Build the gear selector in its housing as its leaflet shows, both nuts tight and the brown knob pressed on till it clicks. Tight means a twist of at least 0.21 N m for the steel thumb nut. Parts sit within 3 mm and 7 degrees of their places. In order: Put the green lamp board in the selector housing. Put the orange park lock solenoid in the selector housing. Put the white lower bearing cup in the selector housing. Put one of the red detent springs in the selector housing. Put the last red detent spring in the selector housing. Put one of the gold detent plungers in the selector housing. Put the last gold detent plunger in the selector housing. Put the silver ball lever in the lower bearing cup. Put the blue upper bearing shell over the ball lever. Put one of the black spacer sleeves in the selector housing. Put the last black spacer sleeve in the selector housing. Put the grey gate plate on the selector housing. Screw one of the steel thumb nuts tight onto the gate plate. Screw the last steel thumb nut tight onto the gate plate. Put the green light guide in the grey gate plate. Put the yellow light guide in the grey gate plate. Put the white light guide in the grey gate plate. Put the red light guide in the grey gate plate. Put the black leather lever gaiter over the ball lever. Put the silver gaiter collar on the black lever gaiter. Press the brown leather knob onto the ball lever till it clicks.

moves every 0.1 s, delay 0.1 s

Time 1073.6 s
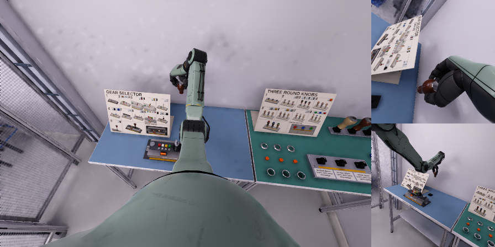C554 R491653430513597518416501555040t520525649i531584650m508583649r487552567e506623328

R495507452499498500500
R495507448499497501500
R495507445498497501500
R495508443498497500500
R496508443498497500500
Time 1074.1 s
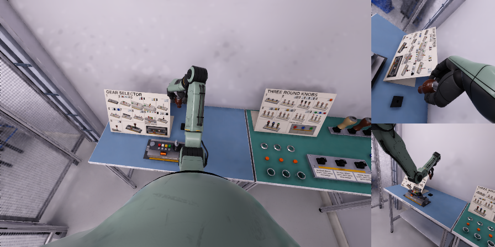C554 R489657402512598519414500551040t520525649i531584650m508583649r487552567e505643310

R496508444498497500500
R496509444
R496510444499498501500
R496511445499497501500
R497514450
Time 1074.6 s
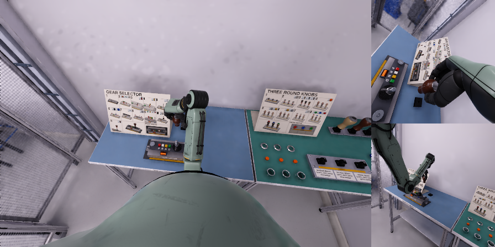C554 R486661372510598520412500547040t520525649i531584650m508583649r487552567e504657286

R498516459498498500500
R499517473
R500517487
R500512496
R500506499
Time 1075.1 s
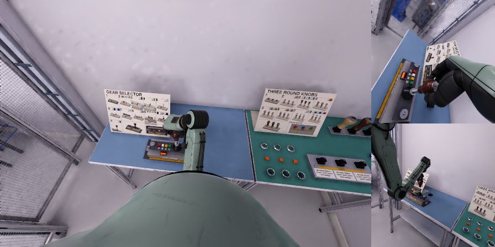C554 R486670356510598518411500545040t520525649i531584650m508583649r487552567e503663268

hold
hold
hold
R500500500
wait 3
R500500500
R500501500
R499502501499500499500
